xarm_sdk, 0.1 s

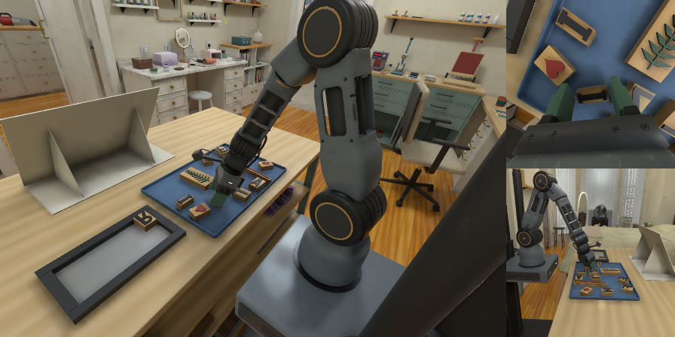R 414 -4 879, 30 29 -91, 69 -73 0, 58. Base. Camera 29 413 1351, 45 -71 -55, -81 -58 8
arm.set_servo_cartesian([413.9, -3.8, 878.6, -179.8, -24.6, 43.2])
arm.set_gripper_position(521)
base.move(0.0, 0.0, 0.0)

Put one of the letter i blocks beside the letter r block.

arm.set_servo_cartesian([414.0, -3.8, 878.4, -179.9, -24.7, 43.2])
arm.set_gripper_position(160)
base.move(0.1, 0.0, 0.0)
